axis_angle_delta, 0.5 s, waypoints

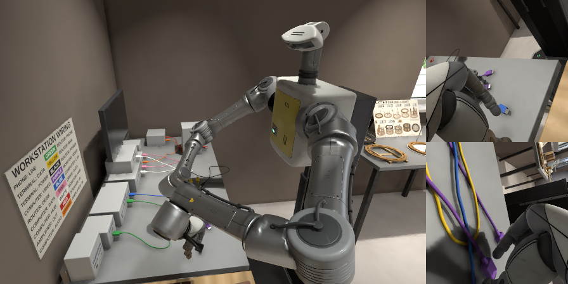R 422 29 21, -26 47 -84, -88 -48 0, 17, tips 15 27 134, 17 73 135, 7 47 80, -11 43 71. L 486 270 142, 8 -5 -100, 57 82 0, 19, tips 15 -26 134, 16 -75 135, 7 -47 80, -11 -43 71. Base. Camera 506 828 776, -12 -90 -42, -99 13 1

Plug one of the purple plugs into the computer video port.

right position: 0.0 0.0 -0.6; rotation: -0.17 -0.97 -0.15 0.3; gripper: 1.1; thumb: 0.0 0.4 0.0; index: -0.1 -0.4 0.0; middle: 0.0 0.0 0.0; ring: 0.0 0.0 0.0
left position: 0.0 0.0 0.0; rotation: 0.99 0.10 -0.03 0.1; gripper: 1.9; thumb: 0.0 0.0 0.0; index: 0.0 0.0 0.0; middle: -0.1 0.0 -0.1; ring: 0.0 0.0 0.0
base: 0.0 0.0 0.0
